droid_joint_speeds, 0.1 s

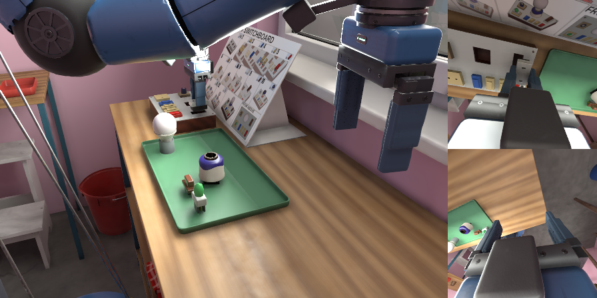R joints 9 26 89 0 -114 -9, 570 -294 279, 0 0 -100, 0 -100 0, 94. L joints 26 8 79 0 -88 -13, 444 396 89, 0 0 -100, 23 -97 0, 27. Torso joints 831. Base. Camera 356 -625 457, 14 87 -46, 99 -17 -2

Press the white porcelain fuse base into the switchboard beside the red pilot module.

[0.00, 0.00, 0.00, 0.00, 0.00, 0.00, 0.00, 0.08, 0.05, -0.16, 0.00, 0.10, -0.14, 1.00, 0.000, 0.000, 0.000, 0.00]
